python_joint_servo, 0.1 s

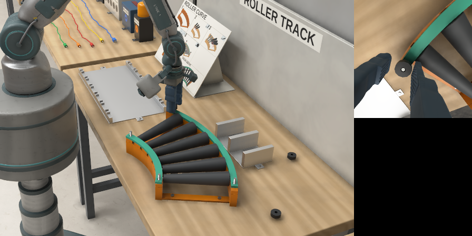R joints 33 39 116 1 24 -152, 433 -262 934, 0 1 -100, -88 -47 0, 41. Torso joints 295. Base. Camera -552 -1433 1838, 56 64 -52, 77 -64 3
arm.servo_j([0.579, 0.689, 2.029, 0.010, 0.425, -2.644])
arm.gripper.move(0.041)
torso.move(0.295)
base.move(0.000, 0.000, 0.000)

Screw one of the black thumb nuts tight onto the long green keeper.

arm.servo_j([0.578, 0.689, 2.025, 0.011, 0.430, -2.670])
arm.gripper.move(0.001)
